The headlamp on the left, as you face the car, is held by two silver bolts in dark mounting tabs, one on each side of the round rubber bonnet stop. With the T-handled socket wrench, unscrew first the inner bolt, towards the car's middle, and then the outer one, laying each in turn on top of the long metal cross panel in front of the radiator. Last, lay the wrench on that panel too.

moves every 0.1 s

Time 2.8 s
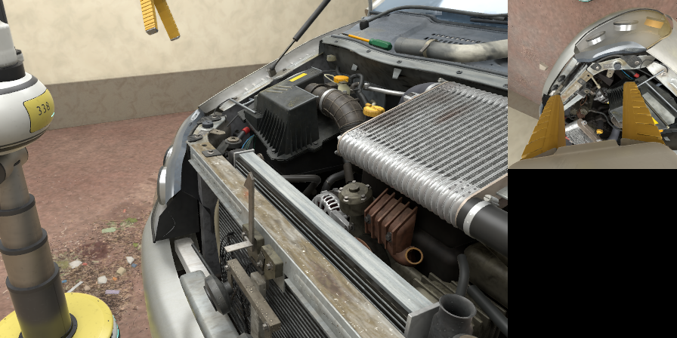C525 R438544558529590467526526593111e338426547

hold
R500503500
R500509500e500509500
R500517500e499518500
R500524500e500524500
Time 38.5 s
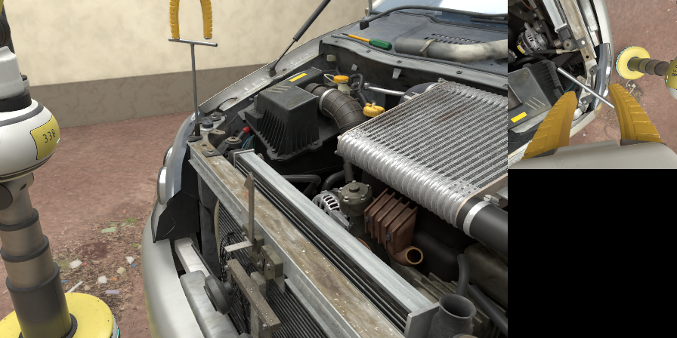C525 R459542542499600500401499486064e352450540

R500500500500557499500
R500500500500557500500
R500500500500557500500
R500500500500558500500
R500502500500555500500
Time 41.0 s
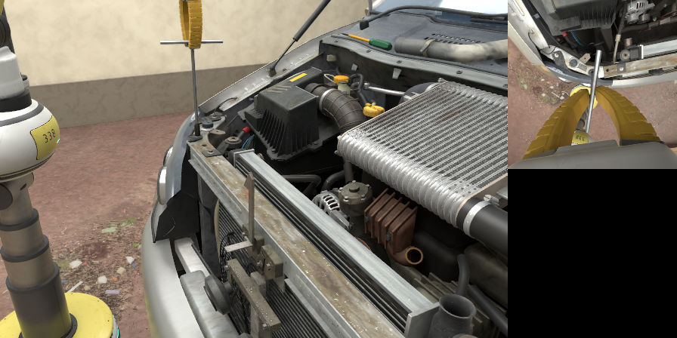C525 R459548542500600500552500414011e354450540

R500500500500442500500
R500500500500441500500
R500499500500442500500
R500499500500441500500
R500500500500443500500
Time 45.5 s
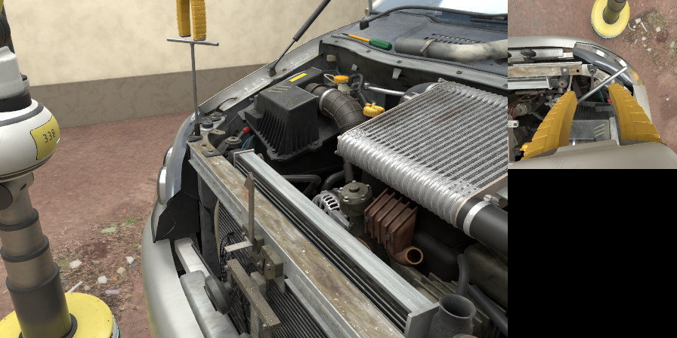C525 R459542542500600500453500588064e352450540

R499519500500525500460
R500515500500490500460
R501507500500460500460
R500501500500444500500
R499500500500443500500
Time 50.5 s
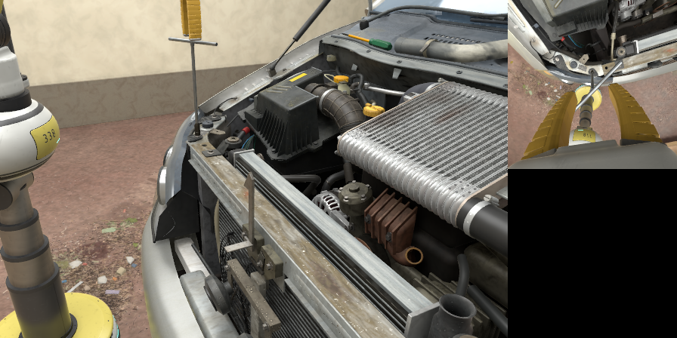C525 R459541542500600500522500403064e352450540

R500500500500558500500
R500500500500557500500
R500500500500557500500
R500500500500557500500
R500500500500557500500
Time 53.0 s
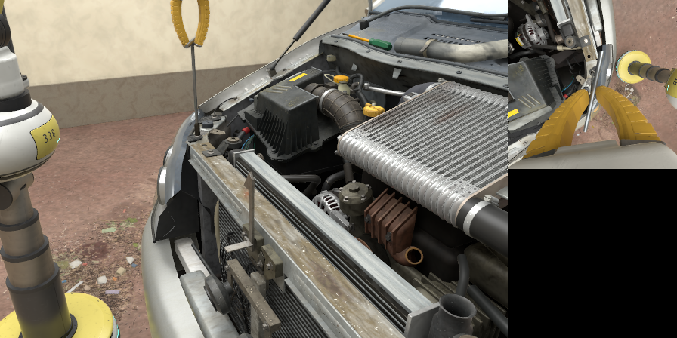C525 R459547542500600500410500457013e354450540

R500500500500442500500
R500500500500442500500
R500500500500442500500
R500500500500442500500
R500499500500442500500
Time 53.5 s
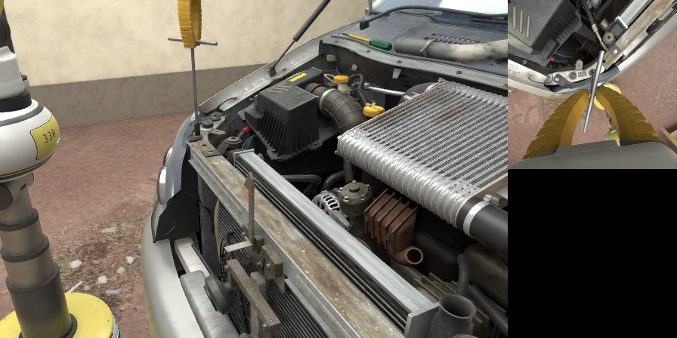C525 R459547542500600500491500400013e354450540

R500499500499441500500
R500500500499441500500
R500500500500442500500
R500500500500442500500
R500500500500441500500
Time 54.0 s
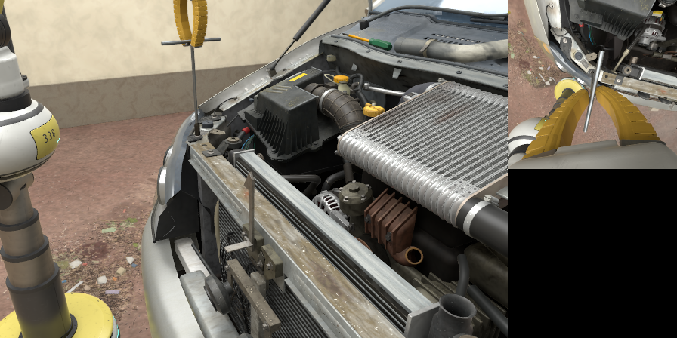C525 R459547541500600500582500443013e354450540

R500500500500442500500
R500499500500442500500
R500499500500441500500
R500500500500442500500
R500500500500441500500
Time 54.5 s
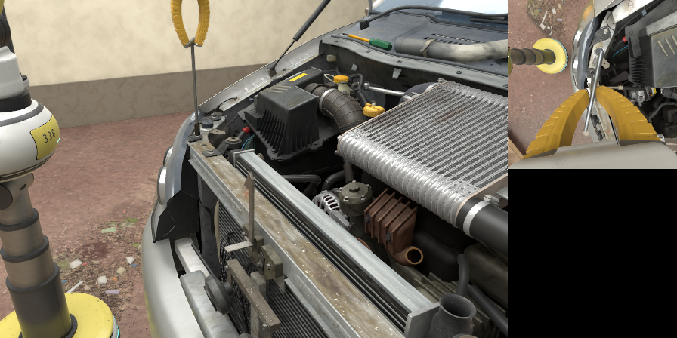C525 R459547542500600500591500542013e354450540

R500500500500441500500
R500500500500442500500
R500500500500445500500
R500500500500465500500
R500499500500486499500
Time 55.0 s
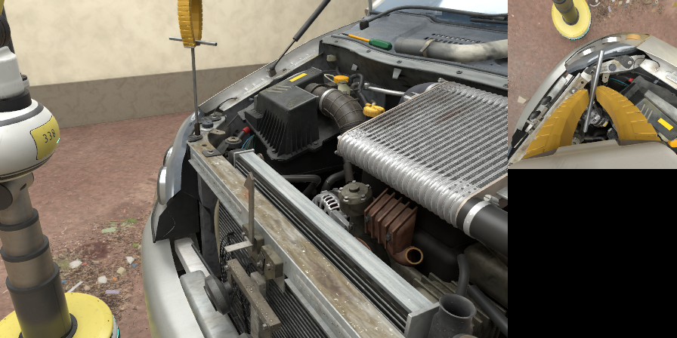C525 R459547542499600500521500598013e354451540

hold
R499500500500500500500
hold
R500500500500502500540
R500500500500512500540
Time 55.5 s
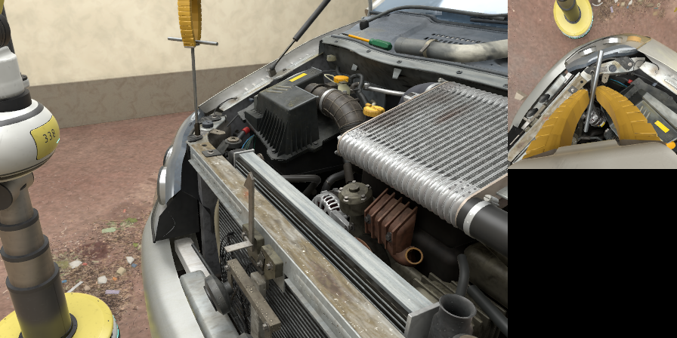C525 R459547542500600500520500598013e354450540

R500498500500522500540
R501489500500524500540
R500481500500524500540
R499484500500536500533
R499494500500549500500
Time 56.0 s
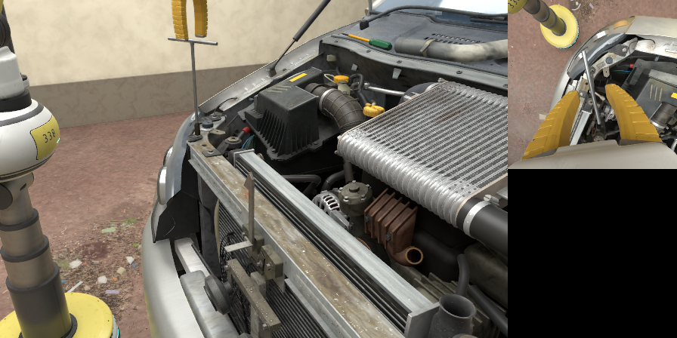C525 R459541541500600500562500578053e352450540

R501500500500556500500
R501501500500557500500
R500500500500557500500
R499500500500557500500
R500500501500557500500
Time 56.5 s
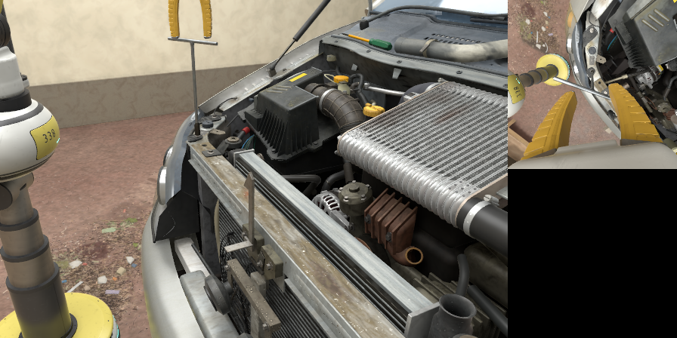C525 R459541541500600500599500489065e352450540

R500500501500558500500
R500500500500558500500
R500500500500556500500
R500500500500557500500
R500500500500557500500
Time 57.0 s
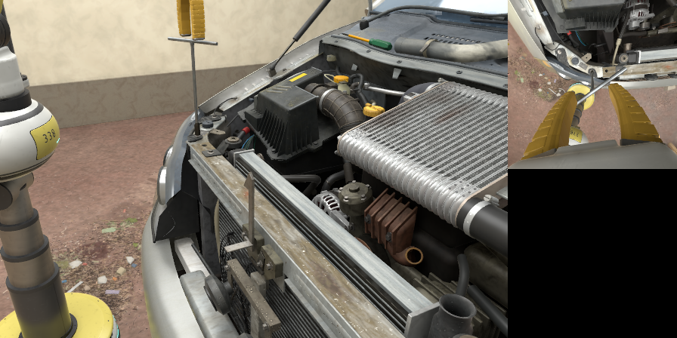C525 R459541542500600500542500409065e352450540

R500500500500558500500
R500500500500557500500
R500500500501556500500
R500500500501557500500
R500500500500558500500
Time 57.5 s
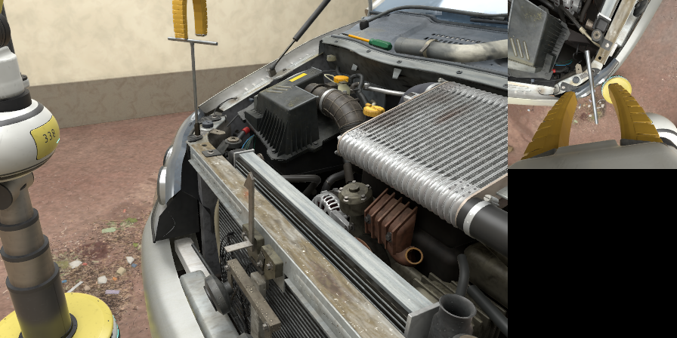C525 R459541542500600500443500418065e352450540

R500500500500557500500
R500500500500557500500
R500500500500557500500
R500500500500556500500
R500500500500556500500
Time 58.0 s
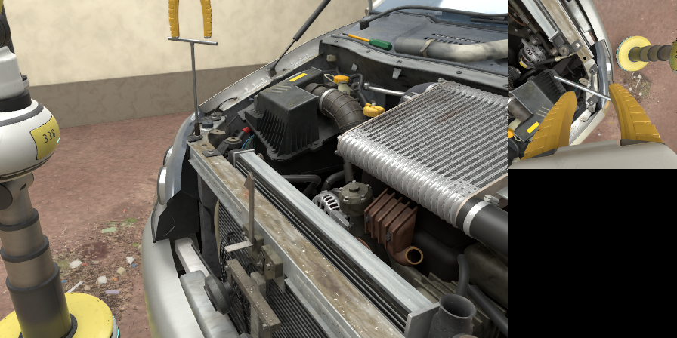C525 R459541542500600500400500506065e352450540

R500500500500557500500
R500500500500558500500
R500500500500558500500
R500502500500555500500
R500511500500543500500
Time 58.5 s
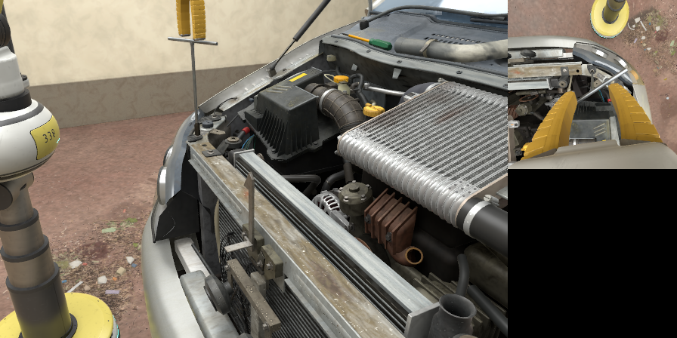C525 R459542542500600500454500589065e352450540

R500519500500523500460
R500515500500490500460
R500506500500460500460
R500500500500445500500
R500500500500442500490
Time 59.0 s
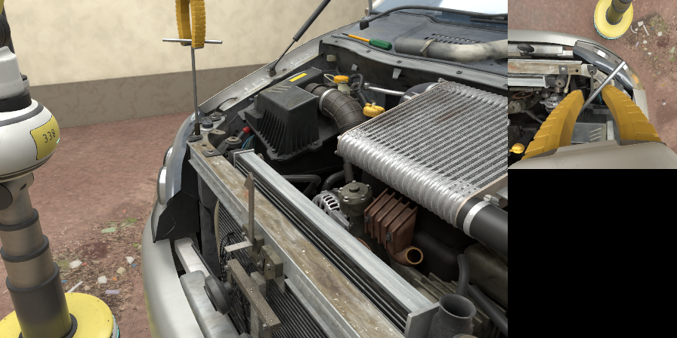C525 R459547542500600500431500573026e354450540

R501500500500443500486
R500500500500441500500
R500499500500442500500
R500499500500441500500
R500500500500441500500
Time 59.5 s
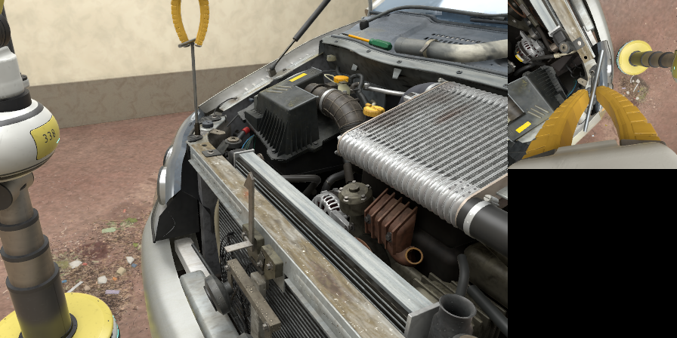C525 R459547542500600500403500477013e354450540

R500500500500442500500
R500500500500442500500
R500499500500442500500
R500500500500443500500
R500500500500441500500
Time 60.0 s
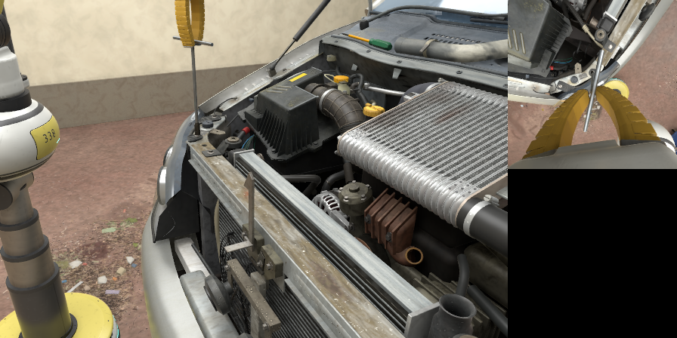C525 R459547542500600500470500405013e354450540

R500500500500440500500
R500499500500441500500
R500499500500442500500
R500500500500442500500
R500500500500441500500
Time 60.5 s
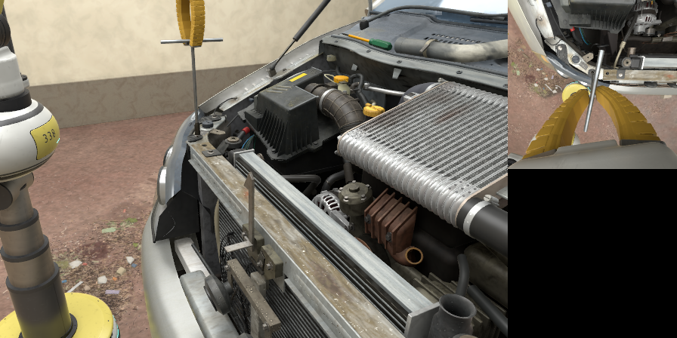C525 R459547542500600500568500427013e354450540

R500500500500442500500
R500500500499441500500
R500500500499441500500
R500500500500442500500
R500499500500441500500
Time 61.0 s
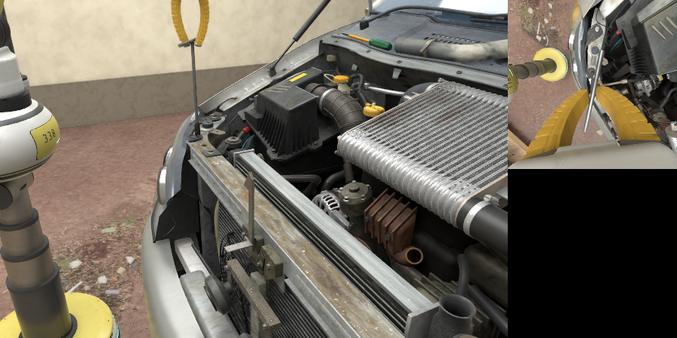C525 R459547542500600500597500522013e354450540

R500499500500442500500
R499500500500442500500
R500500500500442500500
R500500500500445500500
R500500500500466500500
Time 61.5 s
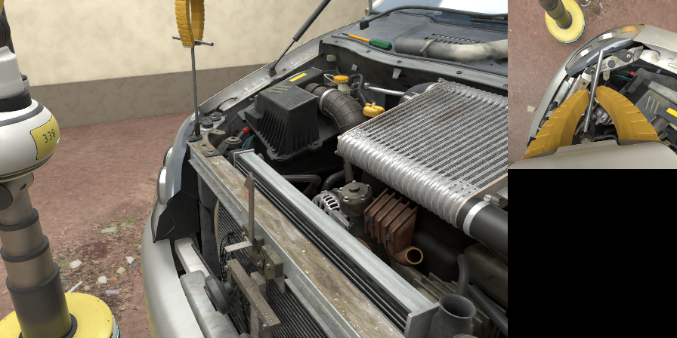C525 R459547542500600500531500595013e354450540

R500500500500487500500
hold
hold
R500500500500512500540
R500498500500523500540
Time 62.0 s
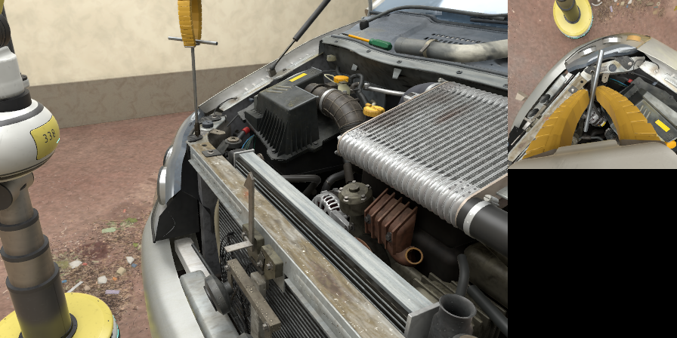C525 R459547542500600500525500597012e354450540

R500489500500526500540
R500480500500524500540
R499484500500535500540
R499494500500548500528
R500500500500555500500
